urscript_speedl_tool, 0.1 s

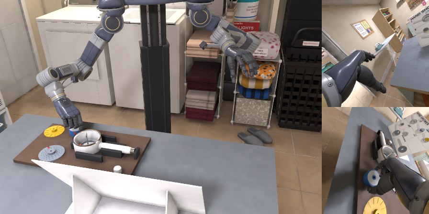R -385 681 1027, 0 100 0, 73 0 -68, 39, tips 15 10 125, 15 84 126, 6 44 74, -10 40 66, -21 39 60. L 293 476 1040, 17 82 -55, -25 57 78, 96, tips 15 12 123, 21 -106 124, 4 -106 125, -13 -107 122, -28 -104 102. Base. Camera 726, -2 50 87, 100 4 0

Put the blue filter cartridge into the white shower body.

speedl(in_tool([0.000, -0.001, -0.027, 0.00, 0.00, 0.00]), a=5) # right
rq_move(164) # right
set_thumb([0.000, 0.000, 0.000]) # right
set_index([0.000, -0.015, 0.000]) # right
set_middle([0.000, 0.000, 0.000]) # right
set_ring([0.000, 0.000, 0.000]) # right
set_little([0.000, 0.000, 0.000]) # right
speedl(in_tool([0.000, 0.000, 0.000, 0.00, 0.00, 0.00]), a=5) # left
rq_move(0) # left
set_thumb([0.000, 0.000, 0.000]) # left
set_index([0.000, 0.000, 0.000]) # left
set_middle([0.000, 0.000, 0.000]) # left
set_ring([0.000, 0.000, 0.000]) # left
set_little([0.000, 0.000, 0.000]) # left
set_base([0.000, 0.000, 0.00])
